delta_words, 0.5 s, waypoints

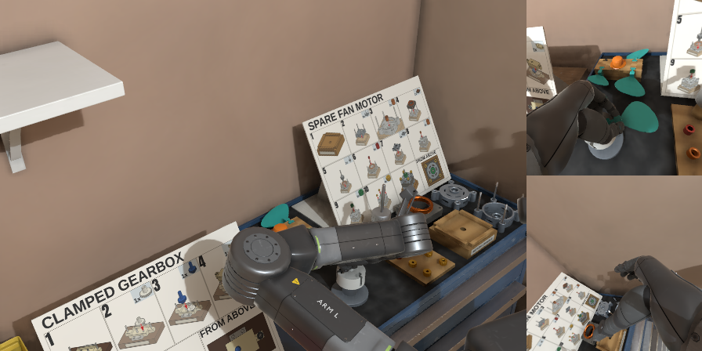R 602 510 972, -62 43 66, 73 1 68, 96, tips 15 -12 123, 21 106 124, 4 106 125, -13 107 122, -28 104 102. L 170 813 959, 12 89 44, 94 4 -34, 1, tips 16 -36 124, 16 -59 125, 7 -45 63, -10 -43 57, -22 -42 51. Base. Camera 886, -2 53 85, 100 3 0

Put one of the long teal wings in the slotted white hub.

R right 0 L down 5 tipaway 0 close 1t501494499i501506498m500500501r500500499l500500500 B500500500
